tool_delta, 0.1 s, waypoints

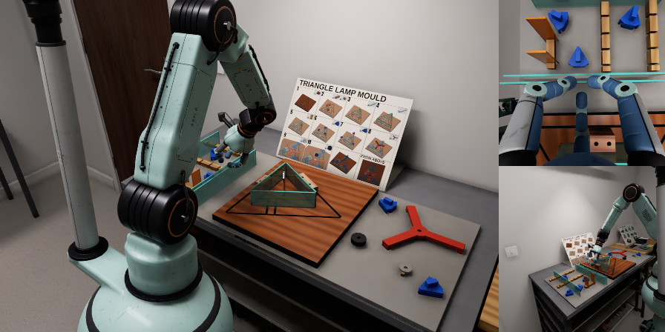R -101 635 1095, -45 82 34, 86 30 42, 19, tips 0 -17 146, 15 8 146, -16 9 146. Base. Camera 756, -2 52 86, 100 5 0

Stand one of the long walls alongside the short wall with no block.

R495503512501503498499i499500500 B500500500
